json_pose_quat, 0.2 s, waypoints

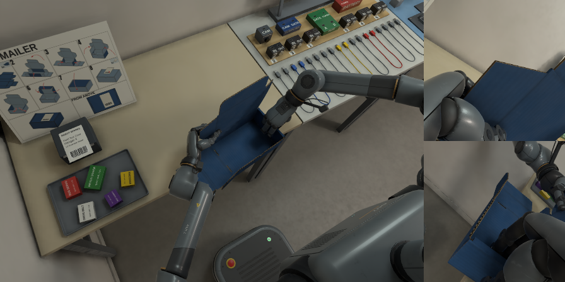R 479 -162 901, 0 0 -100, -12 99 0, 17, tips 17 29 123, 25 61 125, 6 63 125, -13 40 66. L 547 44 964, 9 -98 -19, -100 -8 -3, 0, tips 17 -40 123, 24 -53 125, 6 -53 125, -13 -53 118. Base. Camera 213 316 1791, 34 -26 -90, -49 -87 7
{"right": {"position": [0.479, -0.162, 0.901], "rotation": [0.001, -0.061, 0.998, 0.001], "gripper": 0.017, "thumb": [0.017, 0.029, 0.123], "index": [0.025, 0.061, 0.125], "middle": [0.006, 0.063, 0.125], "ring": [-0.013, 0.040, 0.066]}, "left": {"position": [0.547, 0.044, 0.964], "rotation": [0.422, 0.559, -0.531, 0.477], "gripper": 0.000, "thumb": [0.017, -0.040, 0.123], "index": [0.024, -0.053, 0.125], "middle": [0.006, -0.053, 0.125], "ring": [-0.013, -0.053, 0.118]}, "base": [0.000, 0.000, 0.000]}

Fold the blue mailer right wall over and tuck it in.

{"right": {"position": [0.481, -0.163, 0.901], "rotation": [-0.001, -0.058, 0.998, -0.003], "gripper": 0.014, "thumb": [0.017, 0.028, 0.124], "index": [0.025, 0.058, 0.125], "middle": [0.006, 0.057, 0.125], "ring": [-0.013, 0.040, 0.067]}, "left": {"position": [0.549, 0.044, 0.968], "thumb": [0.022, -0.068, 0.109], "index": [0.023, -0.037, 0.117], "middle": [0.006, -0.044, 0.120], "ring": [-0.013, -0.050, 0.117]}, "base": [0.000, 0.000, 0.001]}
